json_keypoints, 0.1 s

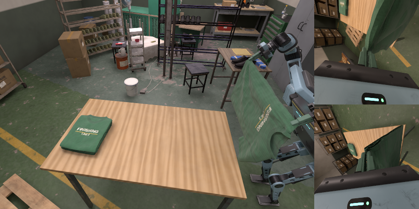R 504 -315 516, 71 1 -71, -71 0 -71, 4. L 511 316 512, 70 1 -71, -71 0 -70, 4. Base. Camera 1058 877 1045, 8 -76 -65, -99 -11 1
{"right": {"points": [419.3, -315.7, 600.6, 512.5, -314.7, 524.1, 495.6, -314.7, 507.2]}, "left": {"points": [426.4, 314.6, 597.4, 502.2, 315.5, 503.6, 519.0, 315.5, 520.2]}, "base": [0.0, 0.0, 0.000]}

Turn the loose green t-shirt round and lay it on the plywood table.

{"right": {"points": [414.4, -316.8, 572.2, 505.0, -316.1, 492.6, 488.8, -316.0, 477.3]}, "left": {"points": [422.7, 314.3, 568.5, 496.4, 315.0, 473.2, 512.7, 314.9, 488.4]}, "base": [0.0, -0.1, 0.000]}
